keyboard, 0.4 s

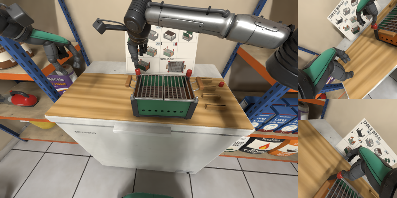R -60 235 451, -1 100 8, -17 -8 98, 37, tips 15 22 124, 23 74 126, 7 74 126, -10 41 66, -21 39 59. L -285 206 363, 0 100 -1, -35 -1 -94, 36, tips 15 -21 125, 24 -72 125, 6 -73 126, -10 -40 66, -22 -39 60. Base. Head 5 36. Camera 401, -1 72 70, 100 2 0

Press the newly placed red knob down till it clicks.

R> w3 z13 thumb 0 -2 1 L> x1
